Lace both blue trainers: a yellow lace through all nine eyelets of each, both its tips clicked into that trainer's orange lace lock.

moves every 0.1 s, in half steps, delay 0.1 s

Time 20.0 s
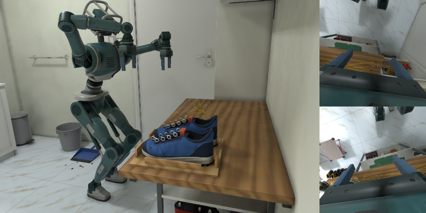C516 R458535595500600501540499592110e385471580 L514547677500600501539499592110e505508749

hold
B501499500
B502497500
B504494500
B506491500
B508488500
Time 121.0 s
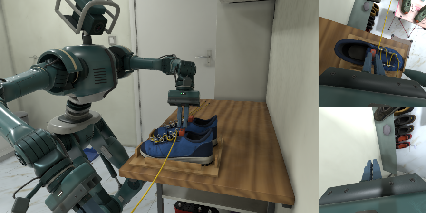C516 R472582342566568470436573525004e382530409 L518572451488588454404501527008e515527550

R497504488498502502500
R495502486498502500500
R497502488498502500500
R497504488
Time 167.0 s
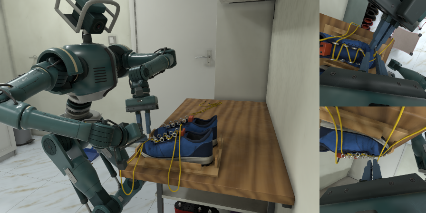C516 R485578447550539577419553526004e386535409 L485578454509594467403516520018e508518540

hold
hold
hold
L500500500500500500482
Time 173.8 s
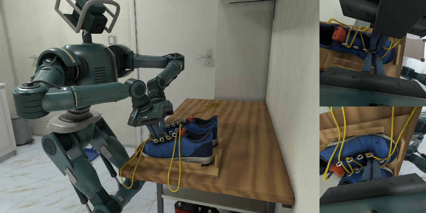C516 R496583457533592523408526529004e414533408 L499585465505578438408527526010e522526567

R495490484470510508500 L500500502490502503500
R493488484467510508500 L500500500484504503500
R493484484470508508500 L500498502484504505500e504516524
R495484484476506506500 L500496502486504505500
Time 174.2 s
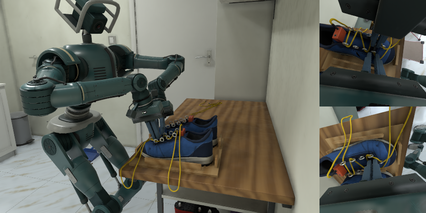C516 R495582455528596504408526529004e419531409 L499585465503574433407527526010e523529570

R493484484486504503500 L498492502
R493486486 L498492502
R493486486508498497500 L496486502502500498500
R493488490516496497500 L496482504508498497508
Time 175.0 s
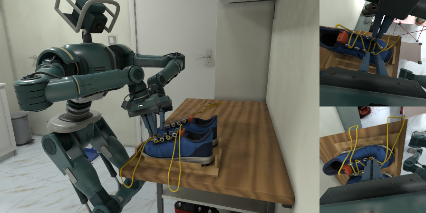C516 R492575450528596502408527529004e413528408 L497579466503575434407527526018e523524570

R502508500521488482500 L495496490520492501500
R502506500523486480500 L493498488522490500500
R502506500525488478500 L495496488522490500500
R500506498525488478500 L493496488522490500500e481474453
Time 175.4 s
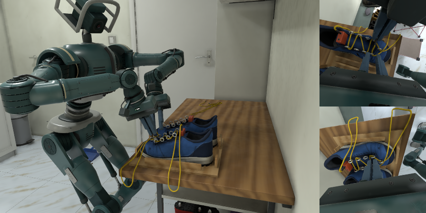C516 R492576450539591516410534526004e405529407 L497578464506583444406524524018e521520563

R500506498525488478500 L495496488520490501500e479476453
R500504500525488478500 L495498490522490500500
R500504498523488478500 L493498490522490500500
R500504498523488478500 L493496490520492501500
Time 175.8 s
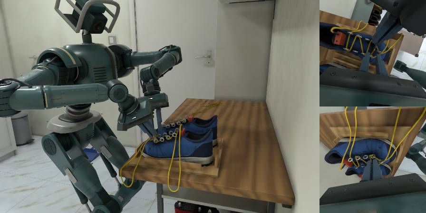C516 R492577450552577537415545525004e392531407 L495578462510591461404519520018e515515551

R500504498519490483500 L495496490516494499500
R500502498513492487500 L498498494512494499500
R500500500507496491500 L498500496
hold
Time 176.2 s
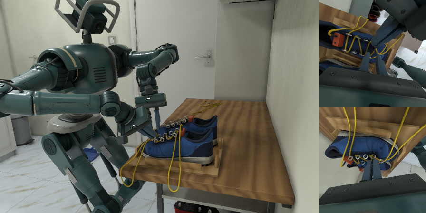C516 R492577449558566549419553525004e388531408 L494577460512595471403517517018e512513546

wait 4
R500500500
hold
hold
L498502494500502502500
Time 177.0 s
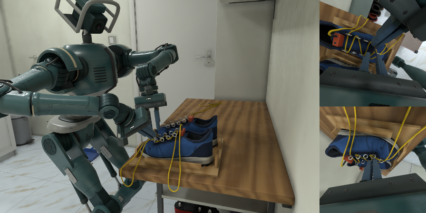C516 R492577450558565549419553526004e388531408 L494577460512595471403517517018e512513546

L497502488498502502500
L497502486498502502500
L497502490498502502500
L500502494
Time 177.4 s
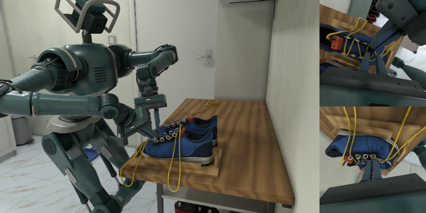C516 R492577449558565549419553526004e388531408 L494578458510595470403516519018e511514545

hold
hold
hold
L500500500500500500482
hold
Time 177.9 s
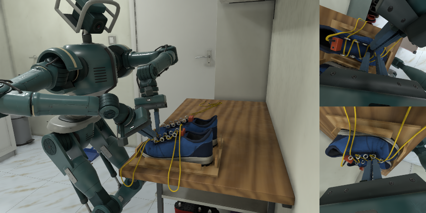C516 R492577450558565549419553526004e388531408 L494578457510595470403516519018e511515544

hold
hold
hold
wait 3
R500500500500500500510
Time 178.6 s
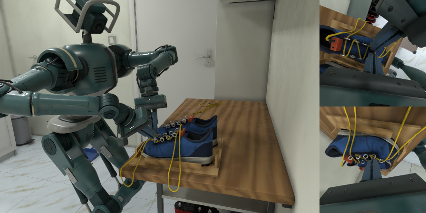C516 R492577450558565549419553526004e388531408 L494578457509595470403516519004e511515544

R500500500500500500506
hold
hold
R504500496500500504520 L504498500500502496500
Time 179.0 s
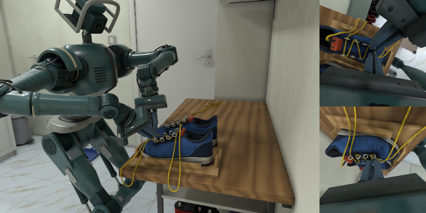C516 R492577450558565549419553526010e388531408 L494578457510595470403516519004e511515544

R509500487503500512500 L512496501499506488500
R515498481507500518500 L520496503499508482500
R518498477508500522500 L528496502500508478500
R518500477508498522500e542500497 L526496502501508480500
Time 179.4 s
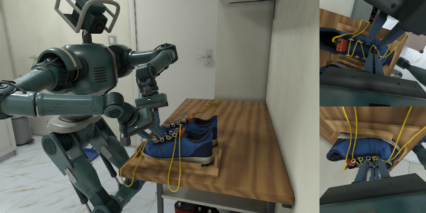C516 R495577446551569552414543528030e394533407 L498577458519593469407527524004e511512545

R515500483505498518500 L522496502501506484500
R511506491505500512500 L516502501499504490500
R510514499 L510512499500502494500
R508516501 L506514500
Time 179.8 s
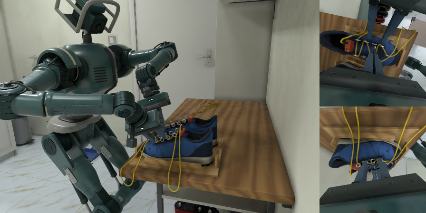C516 R498578444544571555410534529030e399533407 L501577458525591468410534527004e511511545

L502508500
hold
L500500500
R500500500
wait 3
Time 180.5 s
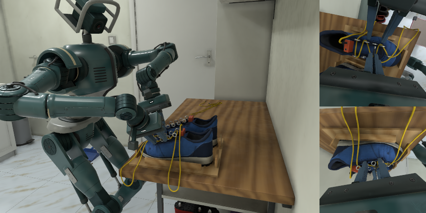C516 R498579444544571555410534529030e400533407 L502578458526591468410535527004e511512544

hold
R502500502500500500480 L504510498
R504500504 L508518495
R504504504 L506516494
R504506502 L502508494
R504510502 L499504490
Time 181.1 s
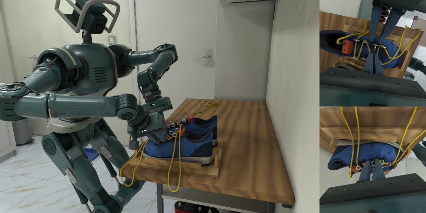C516 R499579445544571555410534529010e401534407 L503581457526591468410535527004e511514544

R506512502 L497504486
R504512502 L495504482
R502508500 L497504482
L497502486
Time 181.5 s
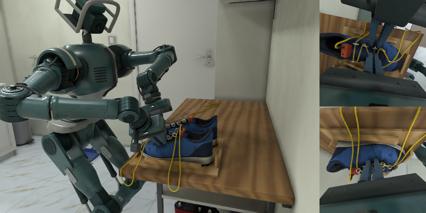C516 R500582445544571555410534529010e402535407 L502582454526591468410535527004e508515541

L499502490498500500500
hold
hold
hold
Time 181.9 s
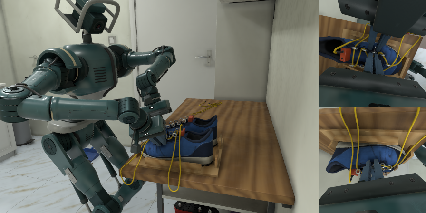C516 R500582445544571555410534529010e402535407 L502582452526591467410535526004e508516540

R498500500500500500490
hold
hold
hold
hold
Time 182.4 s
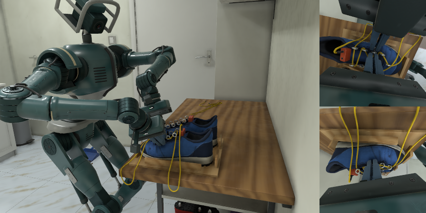C516 R500582445544571555410534529004e402535407 L502582452526591467410535526004e508516540

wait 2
L500500500500500500510
L500500500500500500505
R500500498496498500500
R499500492490494501500
R499498486482486499500 L500500502
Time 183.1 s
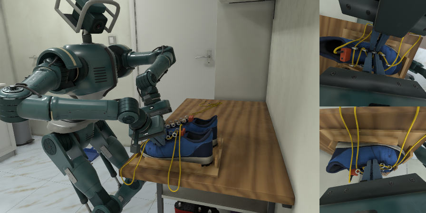C516 R500582445544571554410534528004e402535407 L502582452526591467410535527008e508516540

R501496480470480500500 L500498504496502502500
R502494478466478500500 L500498504492504503500
R504492476470482498500 L500498504490504503500
R502494478480488499500 L498496502492502503500
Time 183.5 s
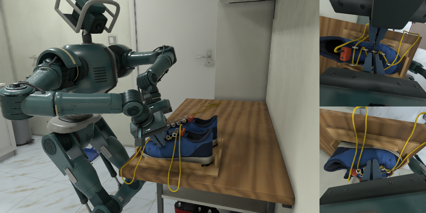C516 R500581441537582544408538507004e406532407 L502582453524590464410535527008e510516543

R499494480492496501500 L496490502
R495494482502504500500 L496486502500500500500
R491494483508512499500 L494482504504500500500
R491492487508512501500 L492480505504498498500
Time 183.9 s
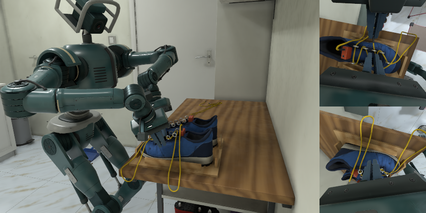C516 R499580436536584541408538504004e404532407 L501580453523589462410535527008e511514544

R493486486 L492478505504498498500
R495486488500506504500 L506476504502500506500
R494490494499510508500 L528476500497502518500
R492496499497516512500 L550478498494502526500
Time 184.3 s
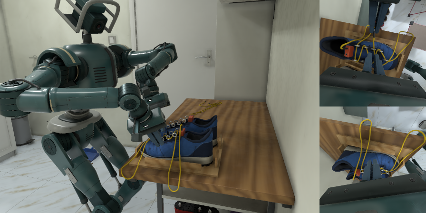C516 R498578434537583541408537510004e403531407 L501576454523590464410534527008e510512544

R490496499495518514500 L560478498492502533500
R490496499495520516500 L560476498490502535500
R490494499495520516500 L560474498490502533500
R490496501495516514500 L550482496492502527500
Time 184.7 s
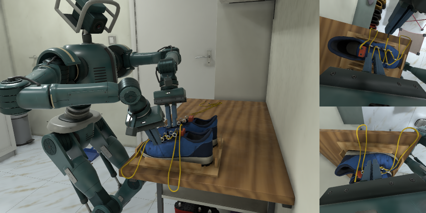C516 R496577434534588534406527521004e403529407 L512571454502591459405514527008e515517551

R492496501497510508500 L531494492495502518500
R496500500498506504500 L513510487497502510500
R498500498500502502500 L503520484
L499524488
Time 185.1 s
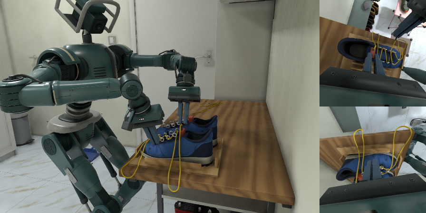C516 R494576434530591529407521529004e404528407 L519569452488589456404501528008e515522550

L498520494500500500500
L500512498
L500514500
hold
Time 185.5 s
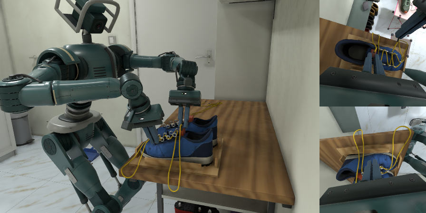C516 R494576434529591530407521529004e404528407 L519572451487588455404501528008e515524549

hold
hold
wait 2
R490492475498508502500
R476484450494516502500
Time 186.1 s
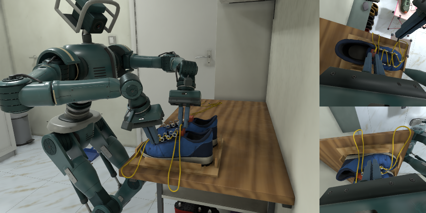C516 R494576434529591529407521529004e404528407 L519572451487588455404501528008e515524549

R465476428492522505500
R458474419490524505500
R458474415490520505500
R458476413490512505500
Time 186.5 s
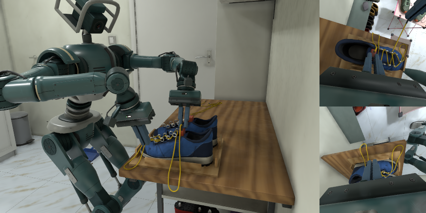C516 R486571419531593519412520542004e396526406 L519572451487588455404501528008e515524549

R460476413492506505500
R460476415492504505500
R458476415492504505500
R458474413492502505500
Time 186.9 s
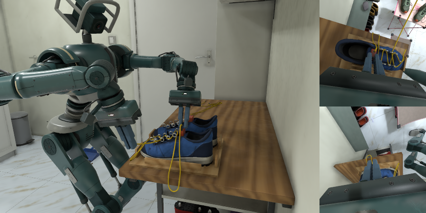C516 R476565399529595512413520546004e388524407 L519572451487588455404501528008e515524549

R460476413492502505500
R462476414492502505500
R460476415492502505500 L498512496
R460476415492502507500
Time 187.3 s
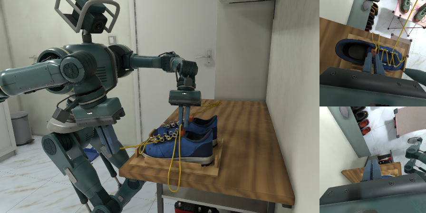C516 R467559381526596507413520545004e386523408 L519572451487588455404501528008e515524549

R460476415492502505500
R462476416492502505500e512486499 Le500504498
R462478416492502505500
R464478420494502504500
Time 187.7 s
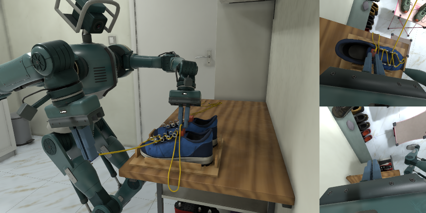C516 R458554364524597502413520545004e389521407 L519572451487588455404501528008e515524549

R470484438496502504500
R481490457496500502500
R492496478
R499500492498500500500
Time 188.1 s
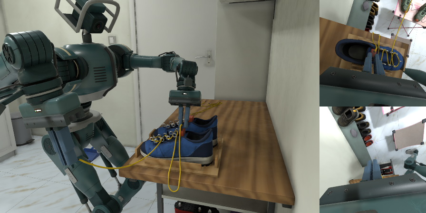C516 R453551355522598500413520545004e392519407 L519572451487588455404501528008e515524549

hold
hold
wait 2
R502504498
hold
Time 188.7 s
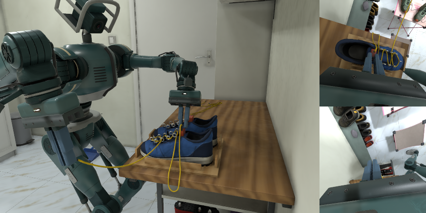C516 R453551354522598499413520545004e392519407 L519572451487588455404501528008e515524549

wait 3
R500502496
R497500492
R497498490
R497498488
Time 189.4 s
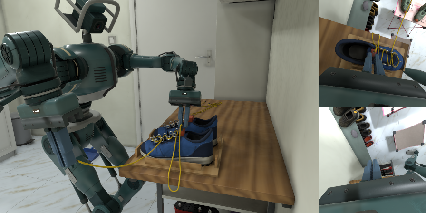C516 R453551354522598499413520545004e393519407 L519572451487588455404501528008e515524549

R497498488
R495498488498500500500
R495498488
R495498488
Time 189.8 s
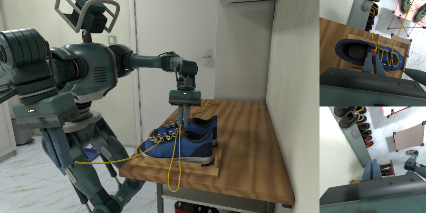C516 R452550352522598498413520545004e394519407 L519572451487588455404501528008e515524549

R497498488500502502500
R497498488
R495498488
R495498488498500500500
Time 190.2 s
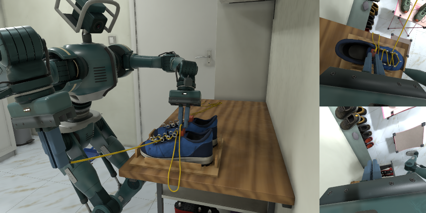C516 R451550350521598498413520546004e395518407 L519572451487588455404501528008e515524549

R502502498500500500500 L500502498
R502504502
hold
L500502500
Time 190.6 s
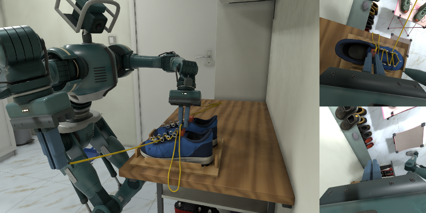C516 R451550349521598498413520546004e396518407 L519572451487589455404500528008e515524549

hold
hold
hold
R514506525500498496500
R530510552503494492500
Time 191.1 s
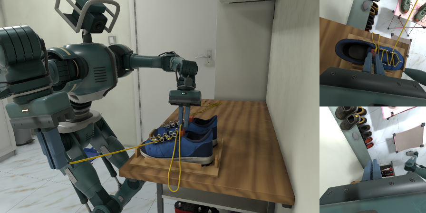C516 R451550349521598498413520546004e396518407 L519572451487589455404500528008e515524549

R544514577507490487500
R553514591509488485500 L500498500
R557516600511488483500 L500482504
R557516602511488483500 L499466508500500498511
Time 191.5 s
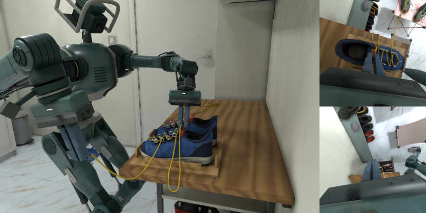C516 R461552366530595503412526540004e387521407 L519571451487589455404500528008e515523549

R555516602511488483500 L486472507500500494500
R555516602511488481500 L470490500499498492500
R557518602513488481500 L454506495501498488500
R559522600513486481500 L443514494501498484500
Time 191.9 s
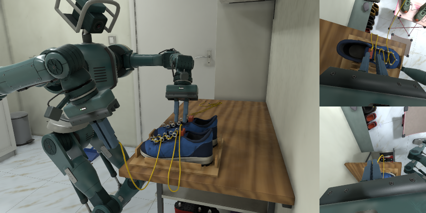C516 R471555384539591512413533536004e384523408 L516567452491589455404504528019e516520551

R559524598513486481500 L443518492501498484500
R559526598511486481500 L453518489501498488500
R559528598511486479500 L471520484
R559530598513486479500e520506495 L487522483500500498500
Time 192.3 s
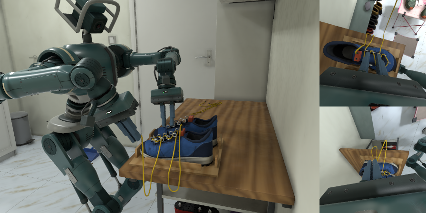C516 R483560405549584523414541531004e385524408 L505570450501590456405514526019e514517549

R557530596513486481500 L495514486
R553528593511488481500
R540532583507492487500 L500500500
R529530570504496494500
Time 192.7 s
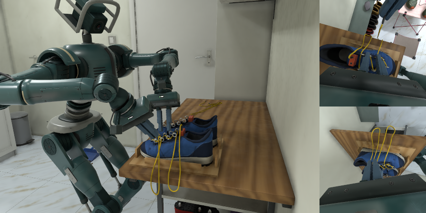C516 R496567424557575534418551526004e390527407 L503573448502590456405515526019e512519546

R518524555502498496500
R511518539
R505510520
hold
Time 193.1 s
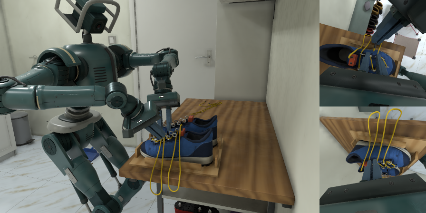C516 R501572437559572536419553526004e394529407 L503573448502590455405515526019e513519546

hold
hold
hold
hold
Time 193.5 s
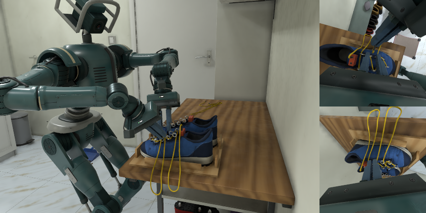C516 R501572437559572536419553526004e394529407 L503573448502590455405515526019e513519546

R498498500
hold
hold
hold
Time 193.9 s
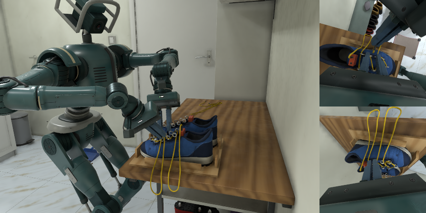C516 R500572437559572536419553526004e394529407 L503573448502590455405515526019e513519546

hold
hold
hold
hold
